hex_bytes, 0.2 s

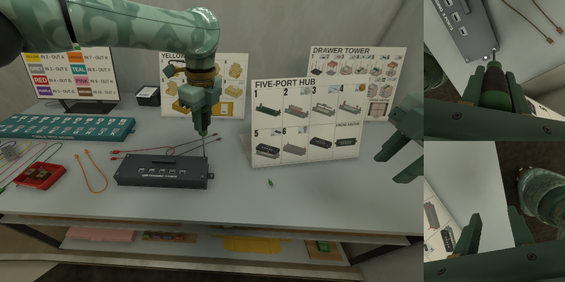R 335 234 186, 0 100 0, -5 0 -100, 38. L -26 269 366, -1 100 0, 61 0 79, 29. Base. Camera 466, 0 68 74, 100 0 0

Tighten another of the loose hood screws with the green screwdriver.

800800800800800800A6A8077FA84E801801838D3D800800800
